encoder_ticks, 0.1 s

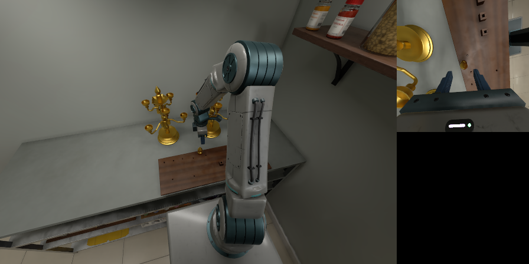R joints 16 28 19 119 -20 37 -63, 491 -13 158, -1 -6 -100, -99 15 0, 50. Torso joints 604. Base. Camera -1 131 783, 65 -16 -75, -24 -97 0
2227,2364,2264,3399,1816,2472,1327,50,604,0,0,2048

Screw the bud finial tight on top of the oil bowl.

2254,2413,2296,3419,1780,2405,1219,50,604,0,0,2048
